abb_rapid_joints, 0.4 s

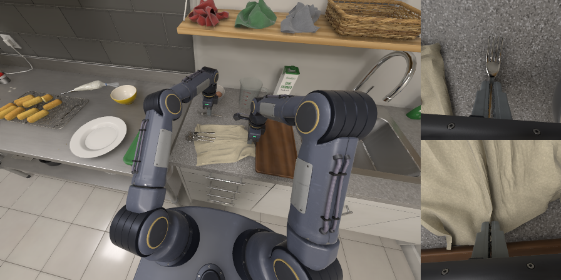R joints -30 48 -22 86 -4 53 106, 519 -89 22, 0 0 -100, 100 0 0, 2. L joints -4 66 10 40 -30 78 -74, 667 146 31, 0 0 -100, 100 1 0, 5. Torso joints 541. Base. Head 11 54. Camera 46 15 635, 58 12 -81, 20 -98 0
T_ROB_R: MoveAbsJ [-30.0,48.3,-22.3,86.3,-3.6,52.6,106.2], vmax, fine, tool0;
T_ROB_R: g_MoveTo 2.1;
T_ROB_L: MoveAbsJ [-4.0,66.3,10.1,40.0,-29.6,78.4,-74.1], vmax, fine, tool0;
T_ROB_L: g_MoveTo 4.9;
Set_torso [540.8];
Set_base [0.0,0.0,0.0];
Set_head [11.4,53.7];

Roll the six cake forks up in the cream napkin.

T_ROB_R: g_MoveTo 0.0;
T_ROB_L: MoveAbsJ [-3.6,67.0,9.9,41.0,-29.7,76.7,-73.8], vmax, fine, tool0;
T_ROB_L: g_MoveTo 3.0;
Set_base [0.1,0.2,0.0];
